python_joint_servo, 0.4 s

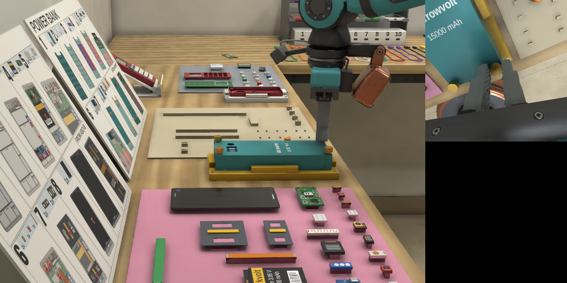R joints 25 3 105 0 72 155, 616 -254 880, 0 0 -100, 1 -100 0, 16. Camera 606 818 1208, 18 -93 -31, -98 -19 1
arm.servo_j([0.428, 0.047, 1.837, -0.003, 1.257, 2.709])
arm.gripper.move(0.016)

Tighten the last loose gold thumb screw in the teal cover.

arm.servo_j([0.429, 0.044, 1.840, 0.001, 1.251, 2.628])
arm.gripper.move(0.027)
